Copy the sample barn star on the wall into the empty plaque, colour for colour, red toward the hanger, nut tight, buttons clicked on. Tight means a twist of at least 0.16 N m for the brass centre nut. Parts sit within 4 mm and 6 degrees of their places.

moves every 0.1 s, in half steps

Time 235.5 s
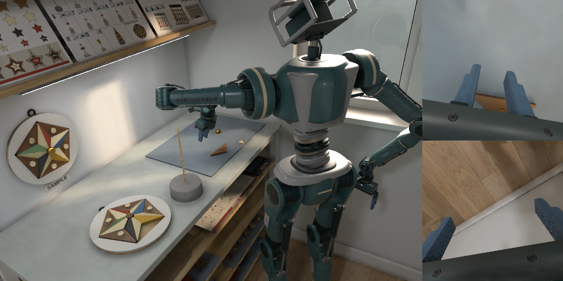C529 R661775559500600500438500578110e691658529 L476696602476595520564500577033e450614534

L610506544513586511500
L614506540516584507500e516504547
L616506538518584503500
L616506538520584501500
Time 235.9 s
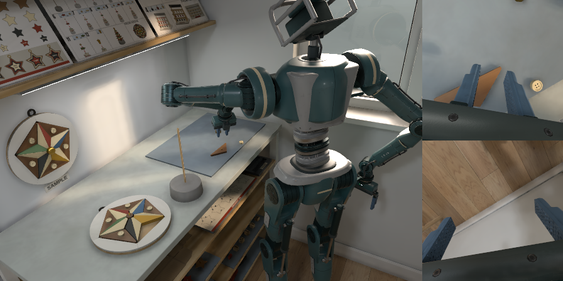C529 R661775559500600500438500578110e691658530 L500697611490590542597500522033e454616545

L610508536518580499500
L587516526514564499500
L557524517510542499500
L528518509504520498500
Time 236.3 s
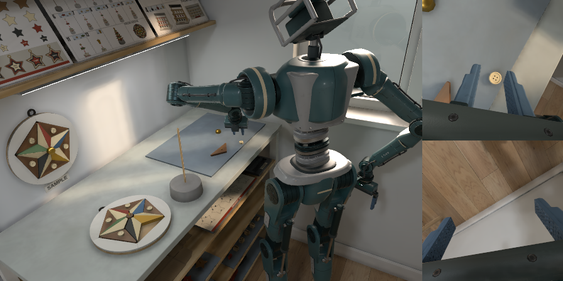C529 R661775559500600500438500578110e691658530 L519701617512585551597501475033e458619553

L508506504500506498500
hold
hold
L500518496
